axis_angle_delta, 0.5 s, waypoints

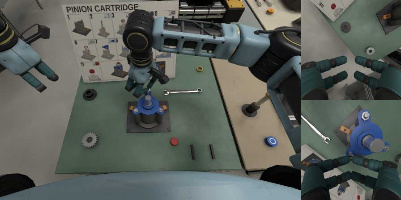R 411 15 120, 0 0 -100, -76 65 0, 3, tips 19 -9 109, 19 10 109, -19 6 107, -19 -6 107. L 372 287 216, 0 0 -100, -60 -80 0, 14, tips 19 15 109, 19 -15 109, -19 -14 109, -19 14 109. Base. Camera 120 0 547, 49 -2 -87, -3 -100 0

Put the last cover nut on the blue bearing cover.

right position: 0.2 -0.1 -1.3; rotation: -0.03 -0.14 -0.99 3.0; gripper: 0.0; thumb: 0.0 0.5 -0.3; index: 0.0 -0.7 -0.5; middle: 0.0 -0.5 -0.4; ring: 0.0 0.5 -0.3
left position: 0.0 0.0 0.0; rotation: 0.99 0.17 0.02 0.1; gripper: 1.4; thumb: 0.0 0.0 0.0; index: 0.0 0.0 0.0; middle: 0.0 0.1 -0.1; ring: 0.0 -0.1 -0.1
base: 0.0 0.0 0.0
